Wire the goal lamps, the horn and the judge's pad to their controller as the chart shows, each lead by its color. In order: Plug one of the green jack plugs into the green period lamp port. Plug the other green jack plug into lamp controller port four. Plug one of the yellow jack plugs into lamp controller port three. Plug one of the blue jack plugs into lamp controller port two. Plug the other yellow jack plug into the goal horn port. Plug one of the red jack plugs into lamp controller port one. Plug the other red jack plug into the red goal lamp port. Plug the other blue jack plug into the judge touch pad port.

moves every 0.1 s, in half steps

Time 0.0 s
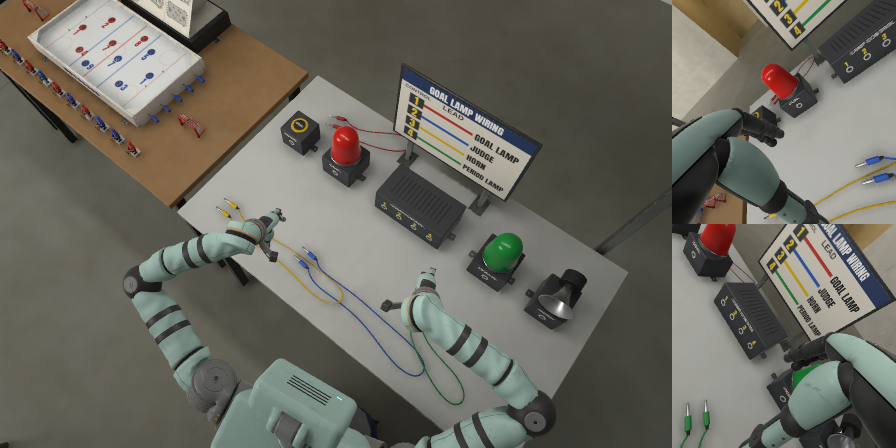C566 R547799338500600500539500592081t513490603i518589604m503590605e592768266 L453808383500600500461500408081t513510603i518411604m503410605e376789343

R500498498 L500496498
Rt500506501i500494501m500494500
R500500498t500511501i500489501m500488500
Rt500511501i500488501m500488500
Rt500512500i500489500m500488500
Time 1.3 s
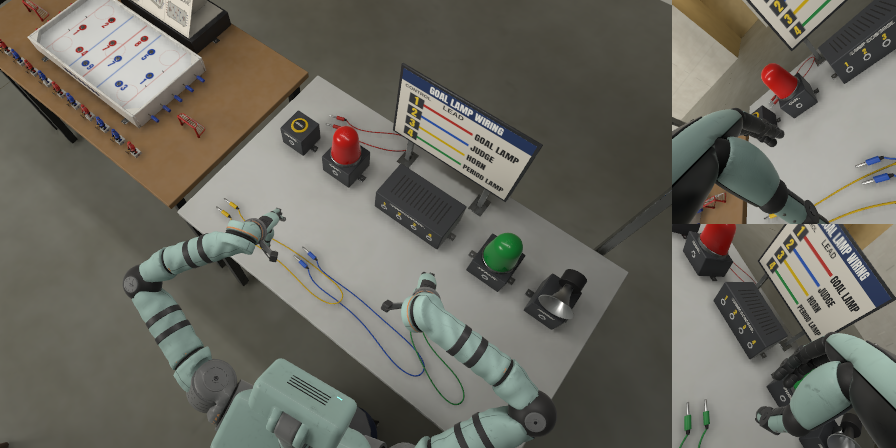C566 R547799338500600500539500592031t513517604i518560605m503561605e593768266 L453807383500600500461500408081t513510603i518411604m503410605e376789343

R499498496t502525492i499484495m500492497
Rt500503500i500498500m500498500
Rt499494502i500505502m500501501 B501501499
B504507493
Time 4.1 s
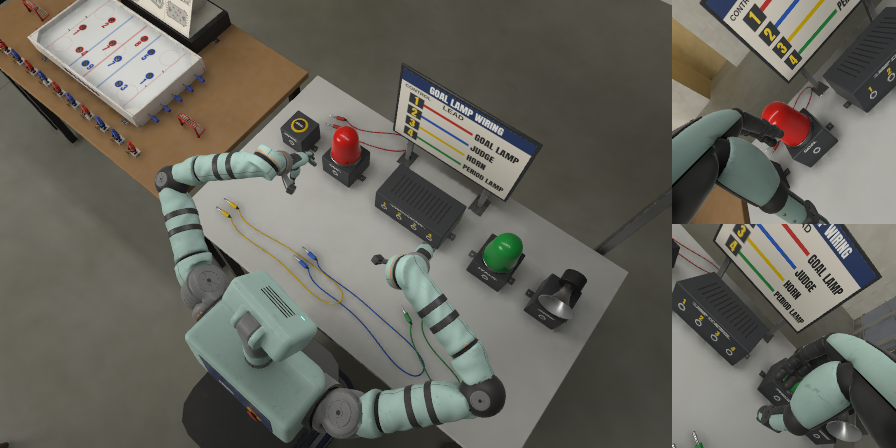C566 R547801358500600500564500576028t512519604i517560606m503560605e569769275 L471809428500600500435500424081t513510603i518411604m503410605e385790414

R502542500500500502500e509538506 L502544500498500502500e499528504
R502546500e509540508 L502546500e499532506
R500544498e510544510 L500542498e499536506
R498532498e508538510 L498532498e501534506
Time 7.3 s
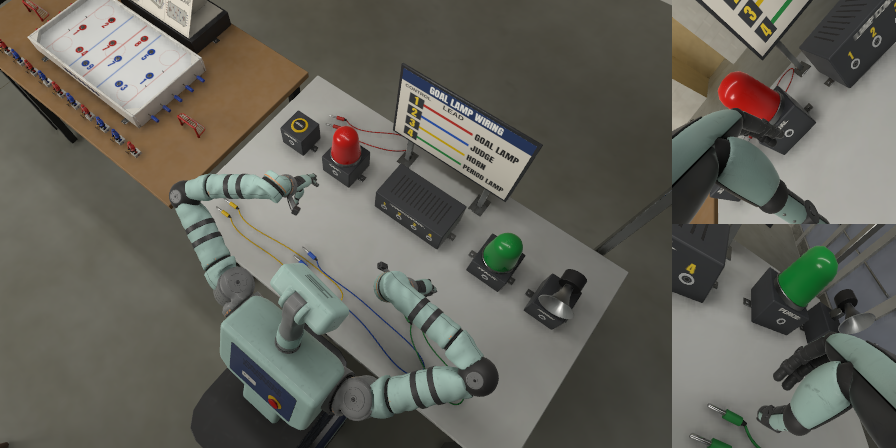C566 R552846351500600499598500520028t512519604i517560606m503560605e575800288 L471839428500600500436500424081t513510603i518411604m503410605e385818418

R501504496500538500500e481476525
R503504494500538500500e482476521
R503504494498538500500e482478523
R503506494498538500500
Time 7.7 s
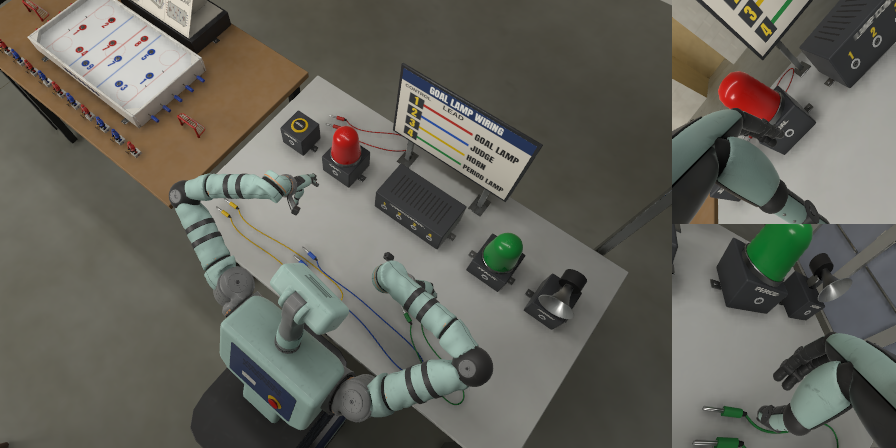C566 R553848351499600498599500490028t512519604i517560606m503560605e571795293 L471839428500600500436500424081t513510603i518411604m503410605e385818418

R503506496500536500500e488492524
R501504496500536500500e484486522
R501502494500538498500
R501504494500538500500
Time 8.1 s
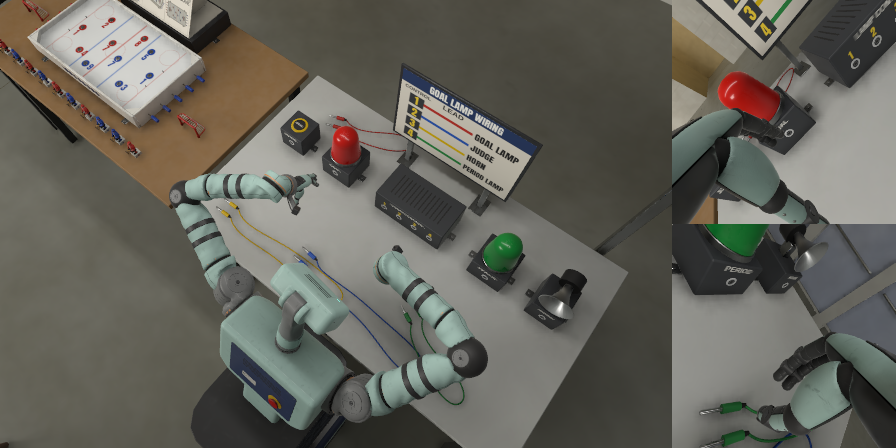C566 R553850350499600498592500462028t512519604i517560606m503560605e568792297 L471839428500600500436500424081t513510603i518411604m503410605e385818418

R503504494500538500500e493498519
R503506496500538500500
R503504496500538500500
R503504494498538500500e495502515
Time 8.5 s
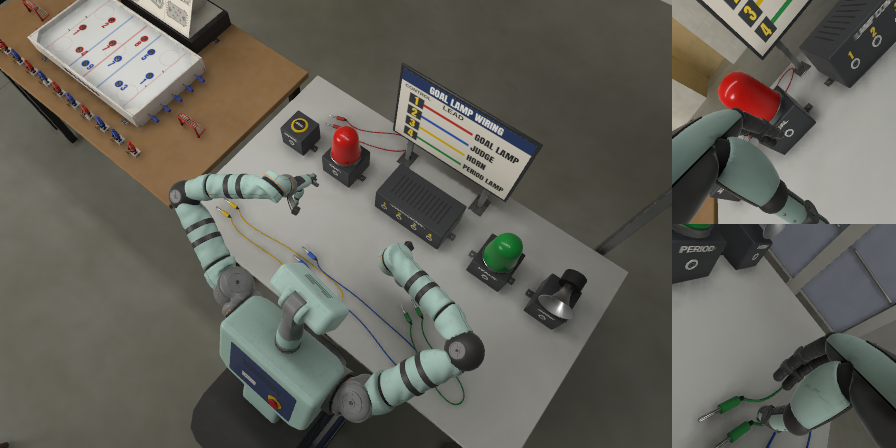C566 R554851350499600498577500436028t512519604i517560606m503560605e568793301 L471839428500600500436500424081t513510603i518411604m503410605e385818418

R503506494498536500500e494498513
R503504494500536500500
R501504494500538500500e498504512
R501506494500538500500
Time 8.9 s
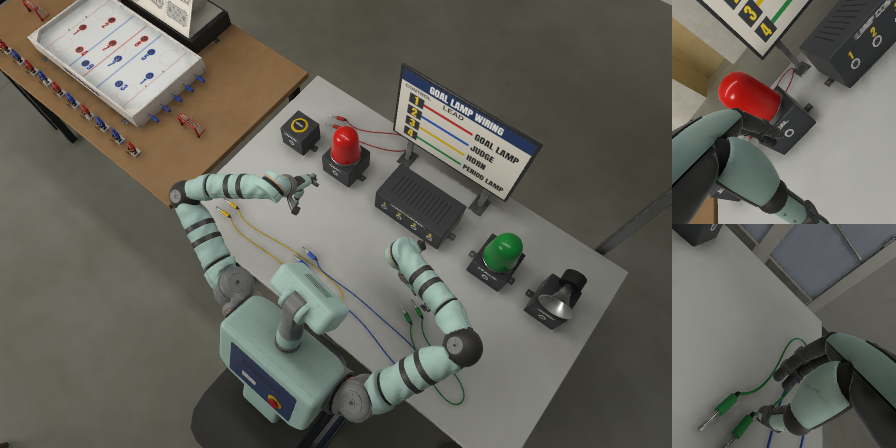C566 R555853349498600498556499417028t512519604i517560606m503560605e567793303 L471839428500600500436500424081t513510603i518411604m503410605e385818418

R503504494500538502500e503508509
R503504494500538502500e501504506
R503504494500538500500
R503506494500538500500
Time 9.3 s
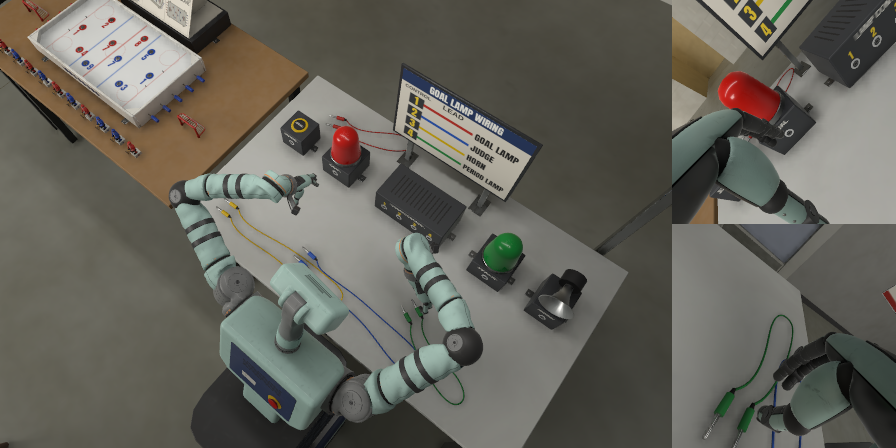C566 R555854348497600498529499404028t512519604i517560606m503560605e567794304 L471839428500600500436500424081t513510603i518411604m503410605e384818418

R503506494500536500500
R503504494500536500500
R503504494500538500500
R501506494500538502500
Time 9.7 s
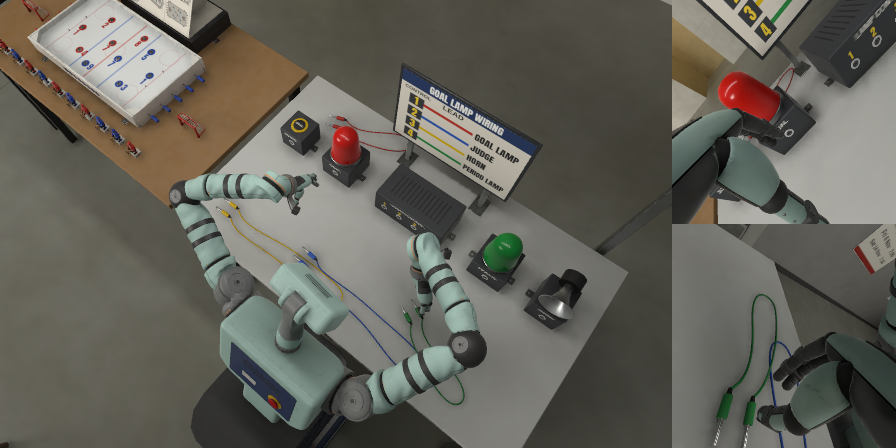C566 R556856348496600499500499400028t512519604i517560606m503560605e571799303 L471839429500600500436500424081t513510603i518411604m503410605e384818418

R501506494500538502500
R503504494502538500500
R503504494502538500500
R501506494500538500500
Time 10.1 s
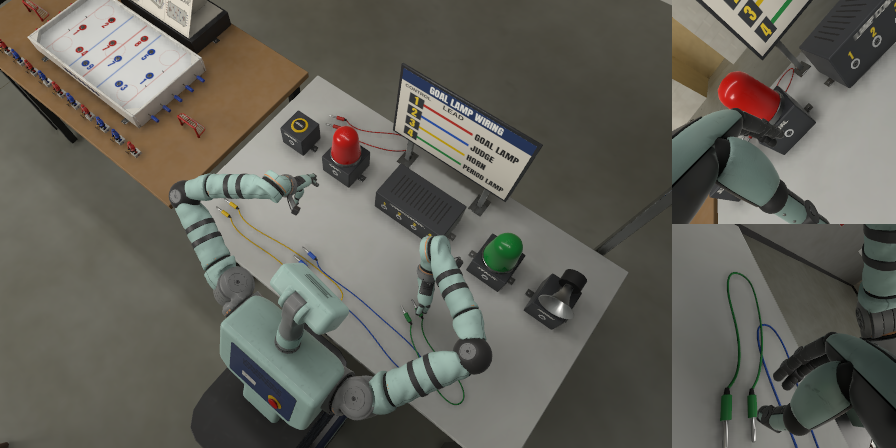C566 R556857347496600501471500404028t512519604i517560606m503560605e575805300 L471839428500600500436500424081t513510603i518411604m503410605e384818418

R501506494500538502500
R501504496500538502500
R503504496500538500500
R501506494500536500500
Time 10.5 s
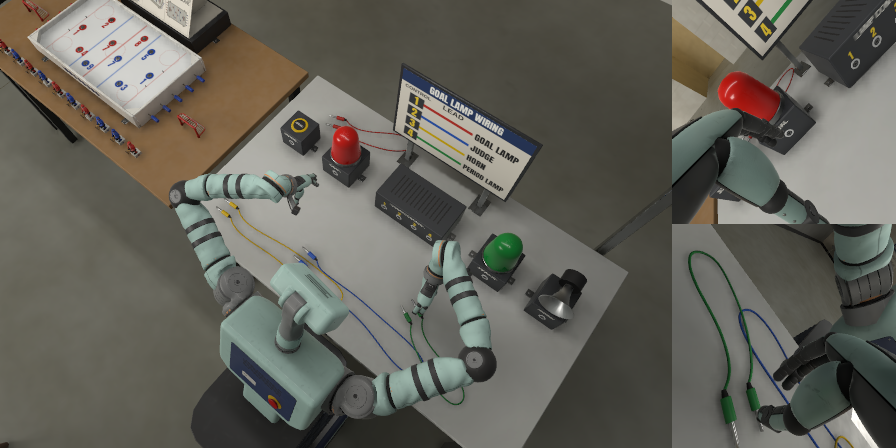C566 R557859347496600502445499417028t512519604i517560606m503560605e579811296 L471839428500600500436500424081t513510603i518411604m503410605e384818418

R501506494502536500500
R501504494502538502500
R503504494500538502500
R503504494500538500500
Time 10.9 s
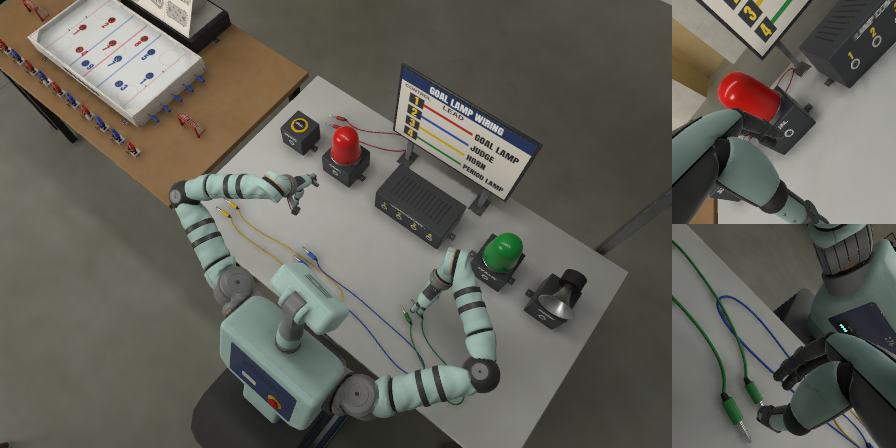C566 R557860346496600503426499433028t512519604i517560606m503560605e581816290 L471839428500600500436500424081t513510603i518411604m503410605e384818418

R501504496502534500500
R501502496502528500500
R499500496500520500500
R499500496500514500500
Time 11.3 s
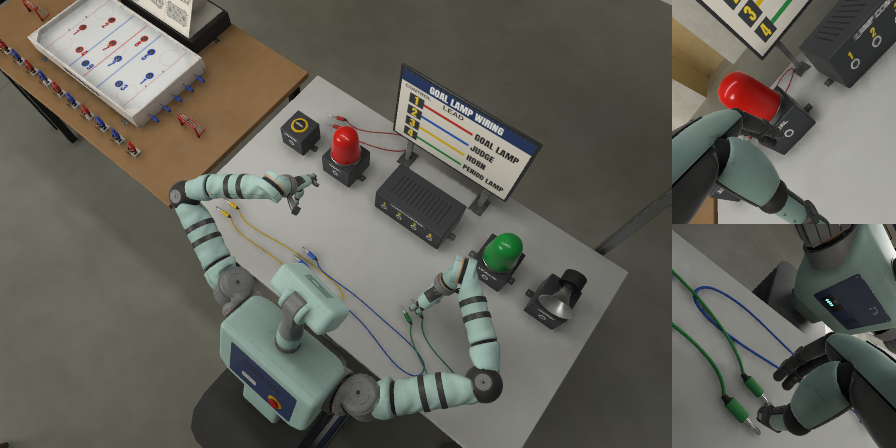C566 R558862345497600504411499454028t512519604i517560606m503560605e583819285 L471839428500600500436500424081t513510603i518411604m503410605e384818418

R500500498500508500500
hold
hold
hold
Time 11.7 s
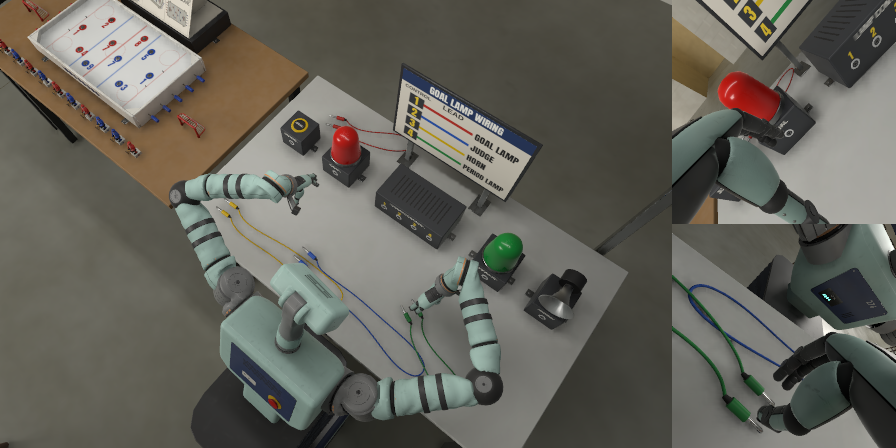C566 R558862345497600504410499457028t512519604i517560606m503560605e583819284 L471839428500600500436500424081t513510603i518411604m503410605e385818418

R496510497
R496526497
R498538498
R498546498
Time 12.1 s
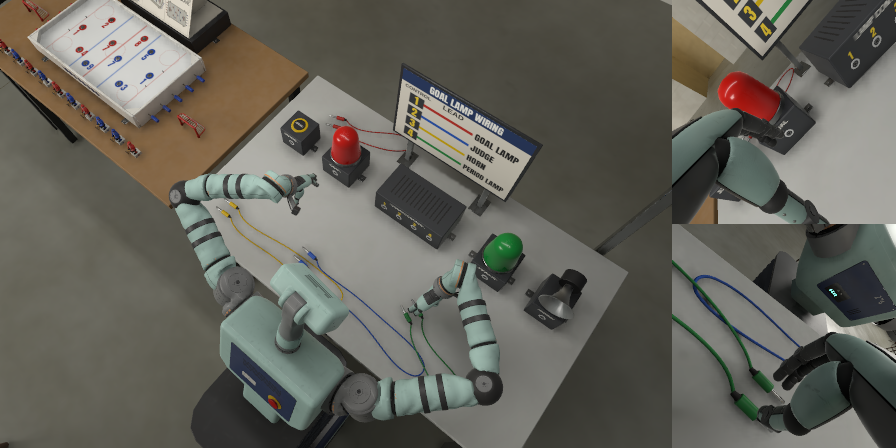C566 R558869345497600504410499457028t512519604i517560606m503560605e583821284 L471839428500600500436500424081t513510603i518411604m503410605e385818418

R496546497
R496542497
R498536498
R498528498
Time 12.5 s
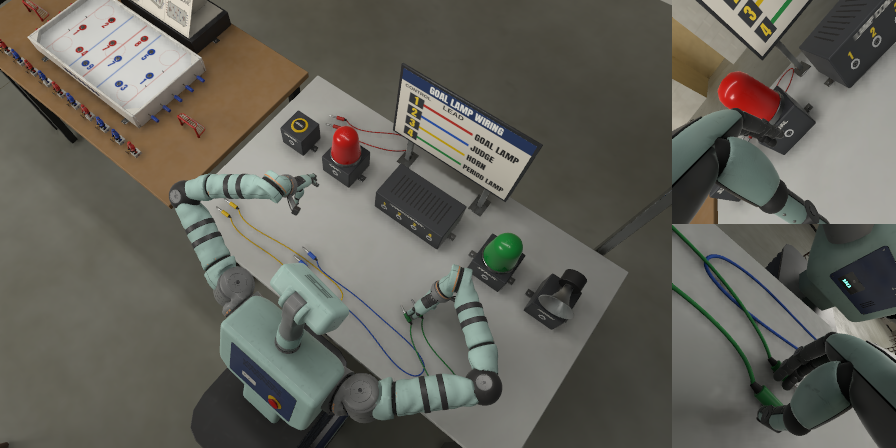C566 R557878345497600504410499457028t512519604i517560606m503560605e584826284 L471839428500600500436500424081t513510603i518411604m503410605e385818418

R498520498
R498514498
R498506498
hold
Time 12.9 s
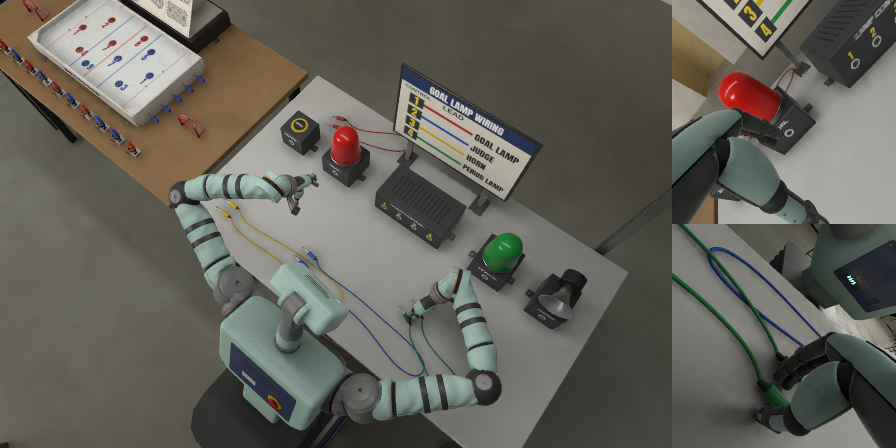C566 R557880345497600504410499457028t512518604i517559605m503560605e584827285 L471839428500600500436500424081t513510603i518411604m503410605e384818418

hold
hold
Rt500505500i500495500m500495500
Rt500510500i500489500m500489500
